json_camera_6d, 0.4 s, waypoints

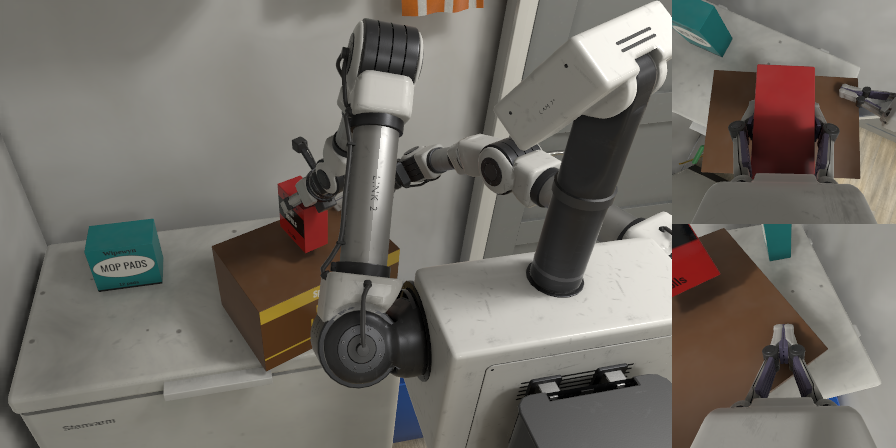R 7 -50 1465, -85 41 34, 0 -64 77, 0. L -76 -49 1288, -38 21 90, 83 -35 43, 58. Camera 1116, 0 -77 -64
{"right": {"position": [0.007, -0.050, 1.465], "rotation": [-0.535, -0.651, -0.539, 0.003, -0.640, 0.769], "gripper": 0.000}, "left": {"position": [-0.076, -0.049, 1.288], "rotation": [-0.408, -0.912, 0.046, 0.832, -0.350, 0.431], "gripper": 0.058}}

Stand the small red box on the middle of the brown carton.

{"right": {"position": [0.008, -0.042, 1.470], "rotation": [-0.550, -0.646, -0.529, 0.004, -0.636, 0.772], "gripper": 0.000}, "left": {"position": [-0.072, -0.044, 1.296], "rotation": [-0.408, -0.911, 0.051, 0.835, -0.350, 0.425], "gripper": 0.050}}
